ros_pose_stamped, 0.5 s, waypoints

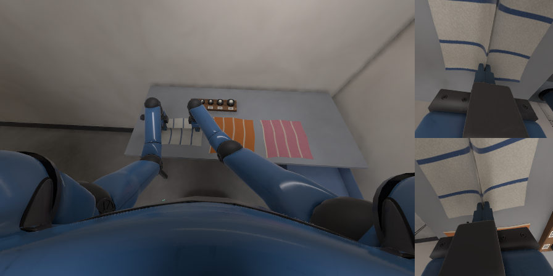R 588 96 832, 2 0 -100, 100 1 2, 4. L 585 312 832, 3 0 -100, -100 -1 -3, 3. Base. Camera 97 4 1585, 50 3 -87, 6 -100 0
right_pose: {position: {x: 0.5884, y: 0.0960, z: 0.8323}, orientation: {x: 0.703, y: 0.711, z: 0.009, w: 0.006}}
right_gripper: {position: 0.0036}
left_pose: {position: {x: 0.5853, y: 0.3125, z: 0.8318}, orientation: {x: -0.712, y: 0.702, z: -0.007, w: 0.011}}
left_gripper: {position: 0.0031}
base: {forward: 0.0000, left: 0.0000, turn_left: 0.000}

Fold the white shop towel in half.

right_pose: {position: {x: 0.6142, y: 0.0977, z: 0.9267}, orientation: {x: 0.701, y: 0.710, z: 0.047, w: 0.044}}
right_gripper: {position: 0.0055}
left_pose: {position: {x: 0.6104, y: 0.3122, z: 0.9273}, orientation: {x: -0.710, y: 0.700, z: -0.052, w: 0.054}}
left_gripper: {position: 0.0000}
base: {forward: 0.0006, left: -0.0001, turn_left: 0.000}
